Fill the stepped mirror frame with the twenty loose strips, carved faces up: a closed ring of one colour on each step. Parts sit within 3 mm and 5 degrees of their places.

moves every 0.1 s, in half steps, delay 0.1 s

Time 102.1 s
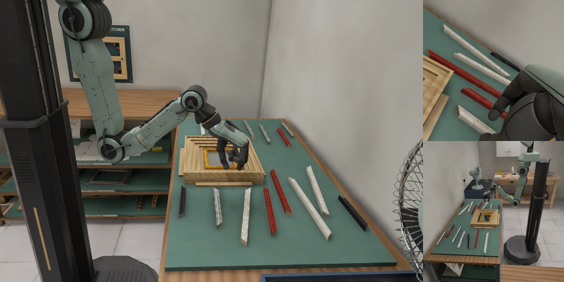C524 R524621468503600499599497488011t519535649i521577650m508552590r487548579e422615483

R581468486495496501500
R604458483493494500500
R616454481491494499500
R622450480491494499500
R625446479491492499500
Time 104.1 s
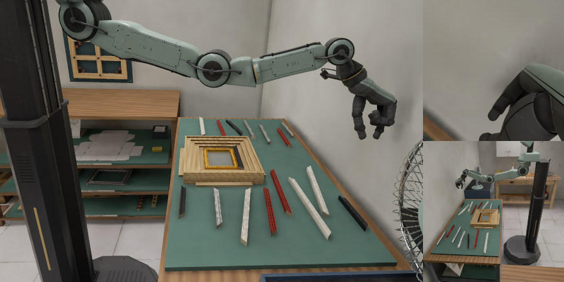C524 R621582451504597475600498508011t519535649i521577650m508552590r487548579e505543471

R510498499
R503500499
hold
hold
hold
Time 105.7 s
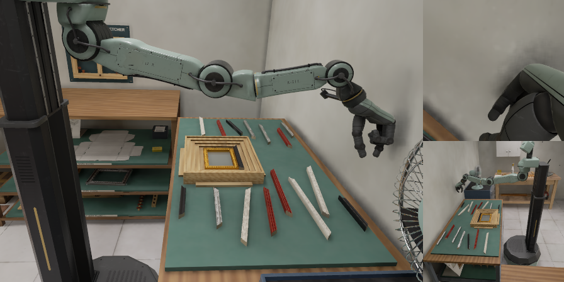C524 R624598450505597474600497509011t519535649i521577650m508552590r487548579e507552471

R500544500e500546500
R500544500e500546500
R500544500e500546500
R500542500e500544500
R500544500e500544500
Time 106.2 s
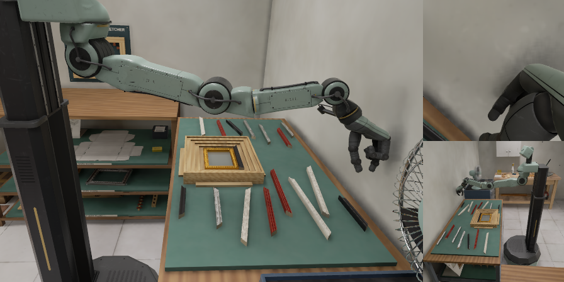C524 R624611450505596474600497509011t519535649i521577650m508552590r487548579e506564471

R500544500e500546500
R500544500e500546500
R500544500e500546500
R500544500e500544500
R500544500e500544500
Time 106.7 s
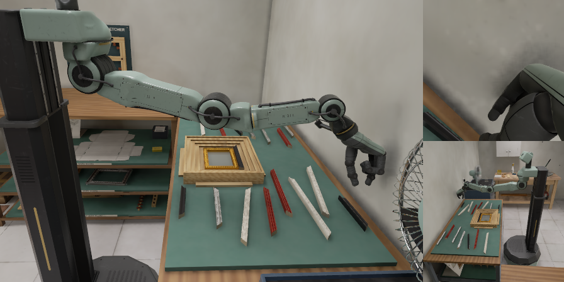C524 R624623450505596474600497509011t519535649i521577650m508552590r487548579e507577471

R500542500e500546500
R500540500e500544500
R500534500e500542500
R500524500e500532500
R500514500
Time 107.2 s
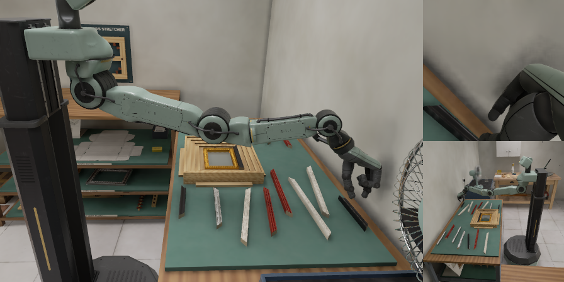C524 R624635450505596474600497509011t519535649i521577650m508552590r487548579e507591471

hold
hold
hold
hold
hold
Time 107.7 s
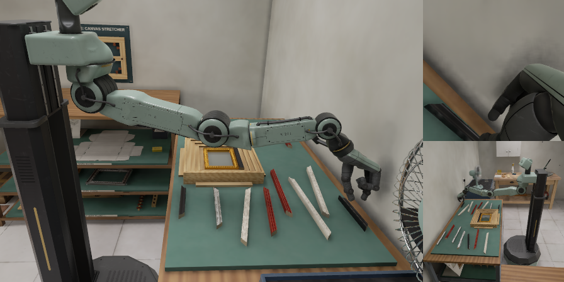C524 R624636450505596474600497509011t519535649i521577650m508552590r487548579e507591471

R500514500
R498526499
R498534499
R500534500
R500534500501502498500
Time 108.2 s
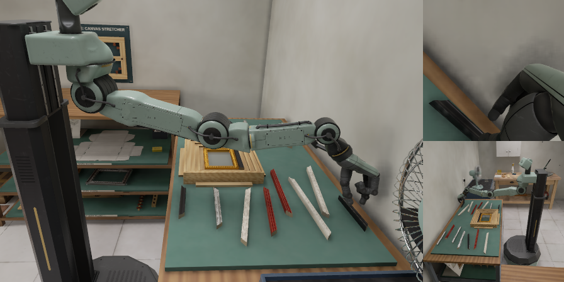C524 R624641450505597474600497509011t519535649i521577650m508552590r487548579e506592471

R500530500
R498524499
R500516500
R500508500
hold
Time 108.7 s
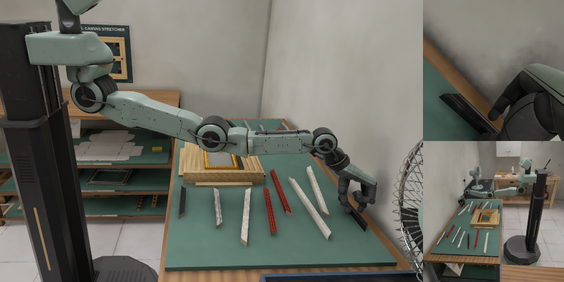C524 R624648450505597475600496508011t519535649i521577650m508552590r487548579e506595471

hold
Rt500502500i500497500
Rt500505500i500494500
Ri500494500
Rt500505500i501494500
Rt500502499i501496499
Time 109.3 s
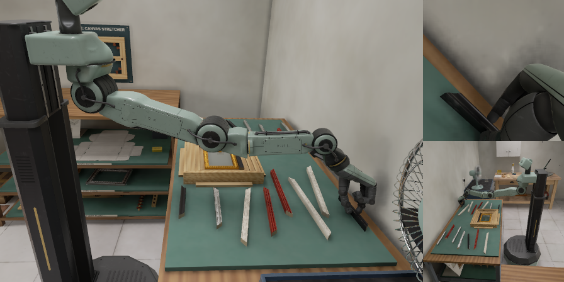C524 R624648450506597475600496508005t520538649i521573651m508552590r487548579e506595471

Rt501509497i502490496m500500497r500501498
R500500500t501515495i502484494m500499496r500500496
Rt502518494i503483494
Rm500500496r500500497
Rm500500496r500500497
